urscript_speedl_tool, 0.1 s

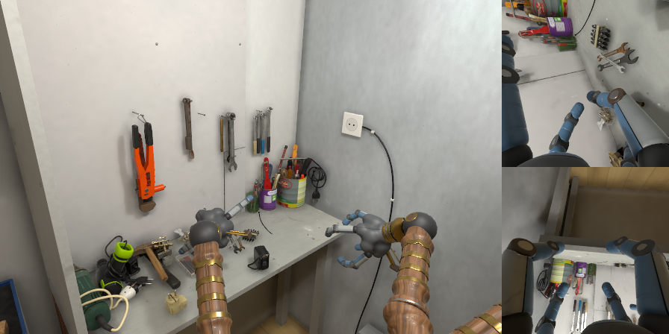R 329 634 947, -47 60 65, -85 -50 -16, 110, tips 0 -65 179, 65 0 179, 0 65 179, -65 0 179. L -108 597 974, 0 43 90, 63 70 -34, 15, tips 0 17 179, 146 0 157, 0 -17 179, -141 0 162. Camera 694, 1 37 93, 100 -2 0

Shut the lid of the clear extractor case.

speedl(in_tool([0.000, 0.000, 0.000, 0.00, 0.00, 0.00]), a=5) # right
rq_move(111) # right
set_thumb([0.000, 0.000, 0.000]) # right
set_index([0.000, 0.000, 0.000]) # right
set_middle([0.000, 0.000, 0.000]) # right
set_ring([0.000, 0.000, 0.000]) # right
speedl(in_tool([-0.001, 0.007, -0.012, 0.00, 0.00, 0.00]), a=5) # left
rq_move(235) # left
set_thumb([0.000, 0.000, 0.000]) # left
set_index([0.000, 0.000, 0.000]) # left
set_middle([0.000, 0.000, 0.000]) # left
set_ring([-0.029, 0.000, -0.035]) # left
